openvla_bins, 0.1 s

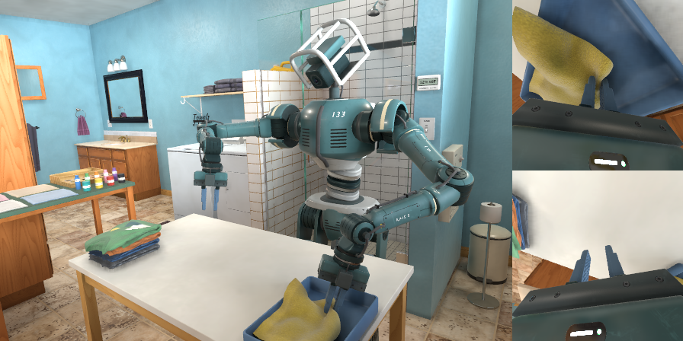R -160 125 1198, -5 100 6, 100 5 3, 28. L 183 336 844, -25 96 15, 95 27 -12, 10. Base. Camera 1382, -5 -98 -20

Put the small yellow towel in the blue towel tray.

128 128 128 128 128 128 66 128 126 128 127 133 126 13 128 128 128
